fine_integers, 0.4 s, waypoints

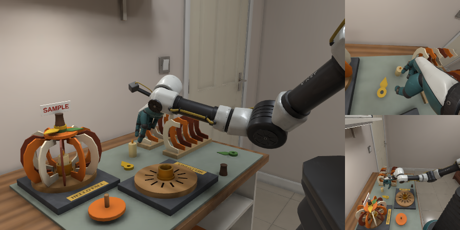R 551 -553 109, 29 14 -95, 45 -89 0, 27, tips 15 18 124, 15 76 125, 6 43 74, -10 40 66, -22 39 59. Base. Camera 279 320 422, 17 -95 -25, -98 -17 1
55089,-55261,10878,-29469,-6976,-4958,2660,1482,1798,12436,1522,7578,12510,627,4338,7390,-973,4048,6577,-2153,3907,5933,0,0,0

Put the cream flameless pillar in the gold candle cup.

58949,-60030,9944,-30254,-2128,-6894,2629,1502,1801,12471,1523,7541,12592,626,4338,7400,-975,4051,6585,-2133,3906,5940,9,9,2
